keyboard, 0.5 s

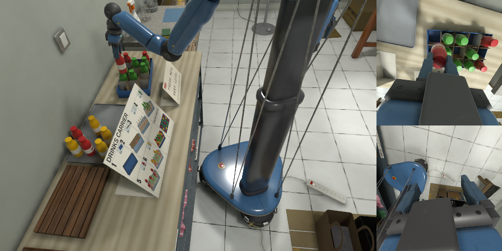R 685 787 1272, 0 100 0, 97 0 25, 94. L -419 696 1101, -20 98 2, 9 0 100, 29. Base. Camera 1761, -5 76 65, 100 7 0

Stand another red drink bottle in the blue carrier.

L> d26 f13 w91 k1 x5
